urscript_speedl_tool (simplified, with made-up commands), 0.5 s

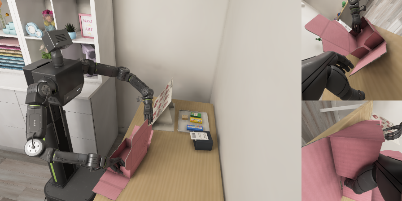R -134 957 839, 67 70 -25, 34 0 94, 0, tips 13 30 103, 18 40 105, 4 40 104, -10 38 102, -23 39 91. L 5 851 1195, 18 97 -13, 12 11 99, 56, tips 12 -5 105, 18 -74 105, 3 -74 105, -11 -74 102, -22 -73 92. Base. Camera 979, 1 50 87, 100 -3 0

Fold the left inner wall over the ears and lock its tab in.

right: speedl(in_tool([0.000, 0.001, 0.000, 0.00, 0.05, -0.02]), a=5)
right: rq_move(253)
right: set_thumb([0.000, 0.000, 0.000])
right: set_index([0.000, 0.000, 0.000])
right: set_middle([0.000, 0.000, 0.000])
right: set_ring([0.000, 0.000, 0.000])
right: set_little([0.000, 0.000, 0.000])
left: speedl(in_tool([0.026, -0.043, 0.050, 0.03, 0.01, 0.01]), a=5)
left: rq_move(78)
left: set_thumb([0.000, 0.000, 0.000])
left: set_index([0.000, 0.000, 0.000])
left: set_middle([0.000, 0.000, 0.000])
left: set_ring([0.000, 0.000, 0.000])
left: set_little([0.000, 0.000, 0.000])
set_base([0.000, 0.000, 0.000])
